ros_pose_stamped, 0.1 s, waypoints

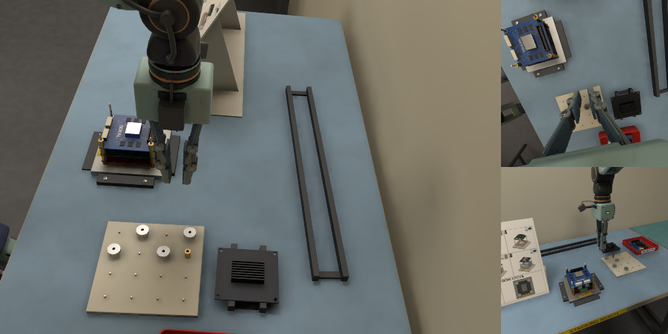R 520 0 122, -1 0 -100, 100 0 -1, 18. Base. Camera 585 -500 675, 6 68 -73, 100 1 9
pose: {position: {x: 0.5198, y: 0.0000, z: 0.1216}, orientation: {x: -0.708, y: -0.707, z: 0.001, w: 0.003}}
gripper: {position: 0.0182}
base: {forward: 0.0000, left: 0.0000, turn_left: 0.000}

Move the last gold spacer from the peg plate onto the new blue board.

pose: {position: {x: 0.5350, y: -0.0481, z: 0.1142}, orientation: {x: -0.708, y: -0.706, z: 0.003, w: 0.001}}
base: {forward: 0.0001, left: -0.0005, turn_left: 0.000}
